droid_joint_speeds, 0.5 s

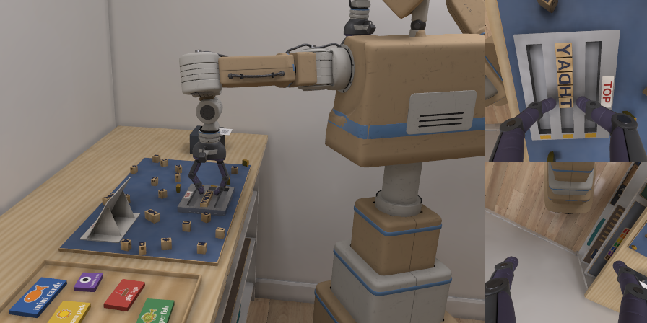R joints 148 -13 -118 76 -63 64 90, 347 -12 351, 0 0 -100, 0 100 0, 126, tips 0 -74 146, 0 74 147. L joints 76 101 -94 125 -73 -8 -2, 177 510 43, 0 0 -100, 43 90 0, 27, tips 0 22 146, 0 -21 147. Torso joints 492. Base. Camera -1132 835 629, 89 -29 -35, -30 -95 2

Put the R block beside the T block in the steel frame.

[0.00, 0.00, 0.00, 0.00, 0.00, 0.00, 0.00, 0.00, 0.000, 0.000, 0.000, 0.000, 0.000, 0.000, -0.18, 0.04, 0.40, -0.10, -0.16, 0.19, 0.17, 0.73, 0.000, 0.000, 0.000, 0.000, 0.000, 0.000, 0.000, 0.000, 0.000, 0.000]
